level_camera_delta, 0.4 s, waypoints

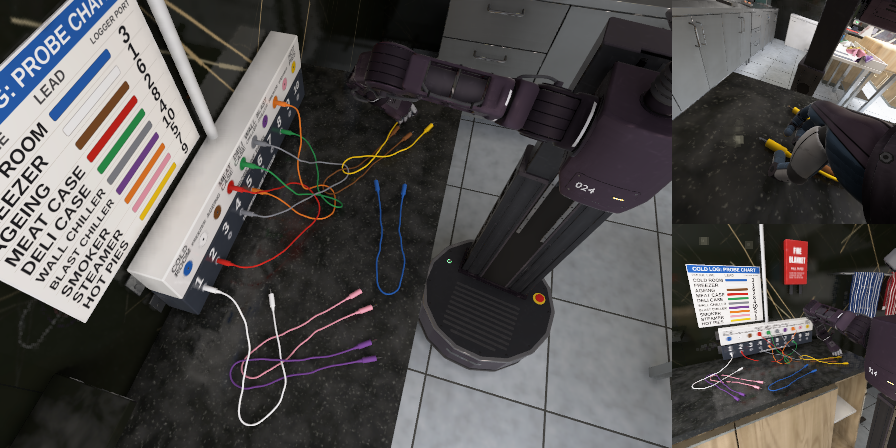R 167 884 879, 18 91 38, 90 1 -44, 13, tips 14 22 90, 15 57 92, 5 37 62, -8 34 56, -18 33 50. Base. Camera 903, -3 87 50, 100 3 0

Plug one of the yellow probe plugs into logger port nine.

R502518499505499497501t500499500i500500500m500500500r500500500l500500500 B500500500
